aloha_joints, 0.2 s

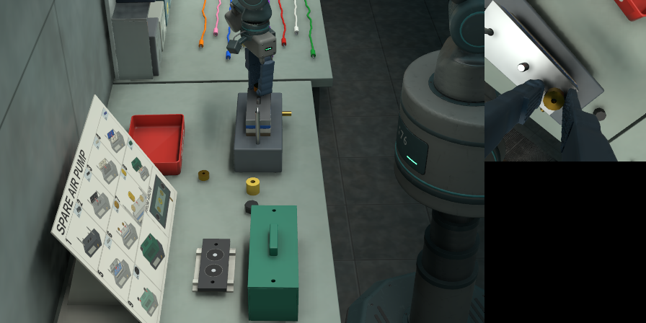R joints 27 31 115 0 34 142, 464 -223 130, 0 0 -100, 19 -98 0, 29. Torso joints 264. Camera 965 1348 1146, -22 -77 -60, -95 30 -2
[0.475, 0.538, 2.008, 0.003, 0.590, 2.471, 0.32, 0.264]

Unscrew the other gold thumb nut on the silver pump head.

[0.469, 0.535, 2.011, -0.012, 0.593, 2.612, 0.32, 0.264]
